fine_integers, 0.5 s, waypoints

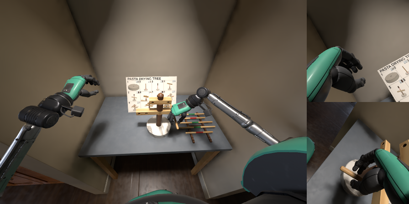R 412 -243 191, 1 1 -100, 18 98 1, 19, tips 15 29 125, 24 64 126, 7 64 125, -10 41 62, -22 40 55. L 547 134 402, 68 -39 -63, -60 19 -77, 20, tips 15 -30 125, 21 -64 125, 4 -64 125, -12 -65 122, -28 -67 109. Base. Head -15 40. Camera 93 -21 671, 72 -19 -67, -25 -97 1
41168,-24307,19054,2901,31231,123,1938,1457,2943,12468,2378,6411,12570,672,6352,12517,-976,4062,6155,-2155,3997,5492,54731,13418,40174,-14134,21015,-10875,1954,1464,-2958,12456,2097,-6413,12543,412,-6410,12533,-1242,-6477,12173,-2759,-6707,10943,0,0,0,-2555,7057

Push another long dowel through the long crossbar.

41181,-24272,21650,2901,31231,123,1937,1470,2944,12468,2376,6436,12570,670,6362,12515,-974,4057,6480,-2146,3880,5967,54710,13400,40163,-14152,21027,-10859,2046,1474,-2881,12491,2094,-6474,12582,414,-6422,12539,-1244,-6473,12176,-2747,-6755,10935,19,-46,-2,-2561,7055
